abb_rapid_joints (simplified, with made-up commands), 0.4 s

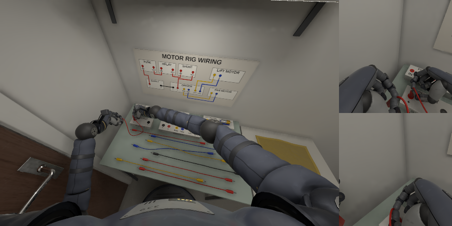R joints 55 -4 -83 49 58 -19 54, 591 223 65, -15 67 -73, 97 25 4, 0, tips 18 40 107, 19 52 108, 7 45 64, -10 42 57, -22 41 52. L joints -2 16 8 117 26 -65 44, 523 258 128, 31 -54 -78, -87 -49 0, 0, tips 15 -41 106, 19 -51 108, 6 -45 62, -10 -43 56, -22 -42 51. Torso joints 750. Base. Camera 126 -3 675, 62 -2 -78, -4 -100 0
T_ROB_R: MoveAbsJ [55.1,-4.5,-82.6,48.9,58.1,-18.7,54.3], v10, fine, tool0;
T_ROB_R: g_MoveTo 0.0;
T_ROB_R: Set_thumb [17.6,39.7,106.8];
T_ROB_R: Set_index [19.0,52.3,107.8];
T_ROB_R: Set_middle [6.6,44.7,63.8];
T_ROB_R: Set_ring [-10.1,42.1,56.9];
T_ROB_R: Set_little [-21.6,41.1,51.8];
T_ROB_L: MoveAbsJ [-2.1,16.3,7.7,116.9,26.3,-64.8,43.9], v10, fine, tool0;
T_ROB_L: g_MoveTo 0.0;
T_ROB_L: Set_thumb [14.9,-40.5,106.5];
T_ROB_L: Set_index [19.1,-51.2,108.3];
T_ROB_L: Set_middle [6.4,-45.5,62.5];
T_ROB_L: Set_ring [-10.1,-42.9,56.3];
T_ROB_L: Set_little [-21.7,-41.6,51.2];
Set_torso [749.5];
Set_base [0.0,0.0,0.0];

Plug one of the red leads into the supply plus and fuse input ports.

T_ROB_R: MoveAbsJ [55.1,-4.4,-82.6,48.9,58.3,-18.6,54.1], v10, fine, tool0;
T_ROB_R: g_MoveTo 11.2;
T_ROB_R: Set_thumb [17.5,28.4,106.5];
T_ROB_R: Set_index [18.1,64.8,107.3];
T_ROB_R: Set_middle [6.6,43.6,72.5];
T_ROB_R: Set_ring [-10.1,40.7,63.4];
T_ROB_R: Set_little [-20.9,39.5,58.4];
T_ROB_L: MoveAbsJ [-2.1,16.3,7.7,116.8,26.3,-64.7,43.8], v10, fine, tool0;
T_ROB_L: g_MoveTo 0.2;
T_ROB_L: Set_thumb [20.2,-56.4,96.6];
T_ROB_L: Set_index [22.6,-36.9,97.9];
T_ROB_L: Set_middle [6.4,-45.5,62.4];
T_ROB_L: Set_ring [-10.2,-43.1,56.1];
T_ROB_L: Set_little [-21.0,-40.7,51.8];
